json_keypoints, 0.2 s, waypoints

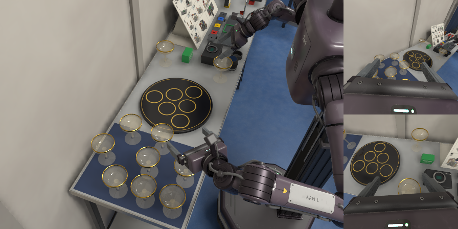R 346 -349 215, 67 2 -75, 2 -100 -1, 110. L 455 301 383, 55 -76 -34, -82 -57 -3, 110. Camera 443 878 1178, 7 -64 -76, -99 -11 1
{"right": {"points": [266.3, -350.7, 304.7, 345.3, -283.9, 215.8, 347.4, -413.9, 214.9]}, "left": {"points": [389.2, 392.4, 424.3, 401.4, 263.6, 380.9, 508.0, 337.8, 385.2]}}

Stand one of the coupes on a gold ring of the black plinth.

{"right": {"points": [254.9, -353.6, 273.7, 335.7, -296.8, 179.6, 321.8, -426.1, 179.4]}, "left": {"points": [389.2, 392.1, 424.4, 401.4, 263.3, 380.9, 508.0, 337.5, 385.4]}}
